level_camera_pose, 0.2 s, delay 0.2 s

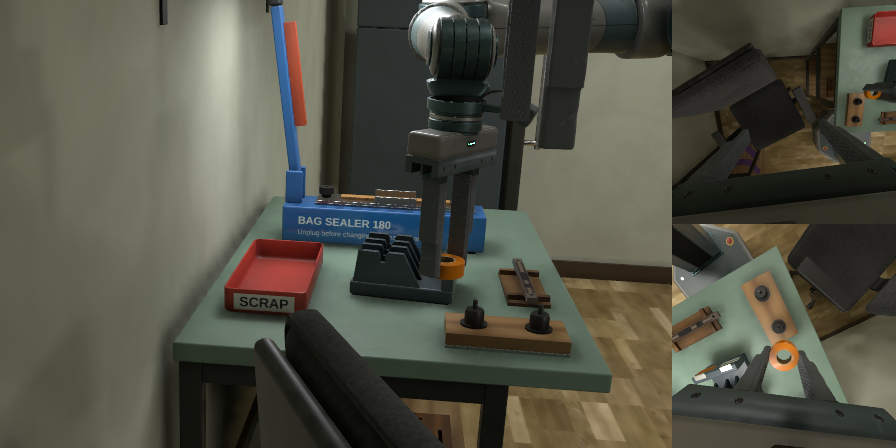R 147 315 993, -1 100 0, -65 0 -76, 49. L 161 89 665, 0 100 0, -1 0 100, 128. Base. Camera 412, 1 26 96, 100 -4 0
R537579498499600500435500424049 L540522416500600500499500600128 B500500500

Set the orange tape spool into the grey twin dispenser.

R540580498500600500434500425039
